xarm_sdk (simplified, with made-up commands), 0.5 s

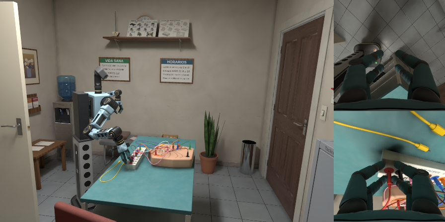R 30 -620 62, 34 -14 -93, 45 89 3, 17, tips 19 -16 131, 19 17 131, -19 10 130, -19 -11 131. L 371 319 207, 0 10 -100, 100 -1 0, 24, tips 19 20 131, 19 -20 131, -19 -20 131, -19 21 132. Base. Camera -598 -1904 693, 59 79 -19, 80 -59 2
right.set_servo_cartesian([30.1, -619.6, 62.4, 178.4, 21.4, 152.8])
right.set_gripper_position(133)
right.move_thumb(18.6, -16.4, 130.7)
right.move_index(18.6, 17.2, 130.9)
right.move_middle(-18.6, 10.5, 130.3)
right.move_ring(-18.6, -11.3, 130.7)
left.set_servo_cartesian([371.3, 318.9, 206.5, 179.8, -5.6, 89.6])
left.set_gripper_position(180)
left.move_thumb(18.6, 20.0, 131.5)
left.move_index(18.6, -19.9, 131.2)
left.move_middle(-18.6, -20.3, 131.4)
left.move_ring(-18.6, 20.7, 131.6)
base.move(0.0, 0.0, 0.0)

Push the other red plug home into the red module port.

right.set_servo_cartesian([29.5, -619.8, 58.2, 178.3, 21.3, 152.8])
right.set_gripper_position(131)
right.move_thumb(18.6, -16.7, 131.7)
right.move_index(18.6, 17.0, 130.8)
right.move_middle(-18.6, -3.9, 123.5)
right.move_ring(-18.6, 4.0, 123.4)
left.set_servo_cartesian([371.3, 318.6, 206.6, 179.8, -5.6, 89.6])
left.move_index(18.6, -20.0, 131.2)
left.move_middle(-18.6, -20.2, 131.3)
left.move_ring(-18.6, 20.4, 131.5)
base.move(0.1, 0.1, 0.0)
